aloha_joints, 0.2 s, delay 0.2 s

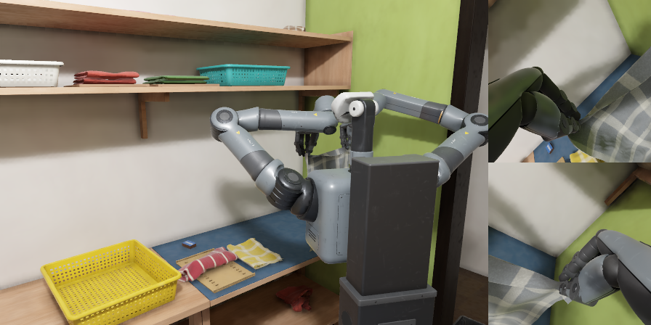R joints 141 96 -108 112 -79 65 -147, 497 -173 430, 17 2 -98, 97 19 17, 0, tips 16 37 124, 24 51 125, 6 50 125, -13 48 121. L joints 123 66 -66 137 96 -104 108, 400 35 426, 16 5 -99, -96 -23 -17, 0, tips 15 -37 125, 24 -50 125, 6 -49 125, -13 -47 121. Torso joints 606. Base. Camera -868 504 663, 96 -17 -20, -18 -98 -2
[2.142, 1.157, -1.147, 2.393, 1.669, -1.814, 1.891, 0.00, 0.015, -0.037, 0.125, 0.024, -0.050, 0.125, 0.006, -0.049, 0.125, -0.013, -0.047, 0.121, 2.465, 1.675, -1.879, 1.962, -1.372, 1.135, -2.557, 0.00, 0.016, 0.037, 0.124, 0.024, 0.051, 0.125, 0.006, 0.050, 0.125, -0.013, 0.048, 0.121, 0.606, 0.000, 0.000, 0.000]

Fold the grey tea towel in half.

[2.100, 1.165, -1.174, 2.452, 1.620, -1.789, 1.930, 0.00, 0.019, -0.059, 0.117, 0.023, -0.037, 0.119, 0.006, -0.043, 0.122, -0.012, -0.047, 0.121, 2.425, 1.687, -1.889, 2.008, -1.416, 1.088, -2.524, 0.00, 0.019, 0.056, 0.117, 0.023, 0.037, 0.119, 0.006, 0.045, 0.122, -0.013, 0.048, 0.121, 0.606, 0.000, 0.000, 0.000]
